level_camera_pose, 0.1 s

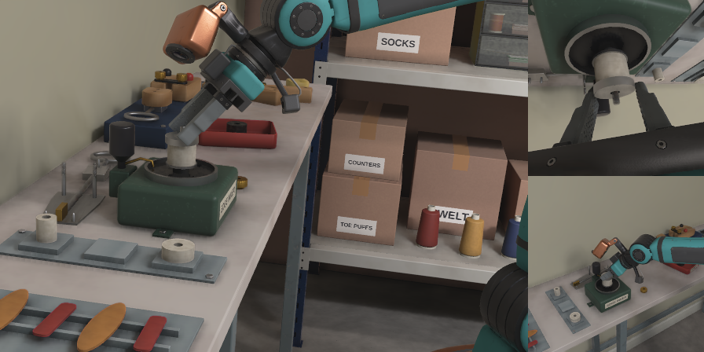R -93 288 1100, -65 73 -21, 31 0 -95, 46. Camera 414, 2 30 95, 100 -7 0
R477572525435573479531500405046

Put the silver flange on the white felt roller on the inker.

R477572525435573479531500405036
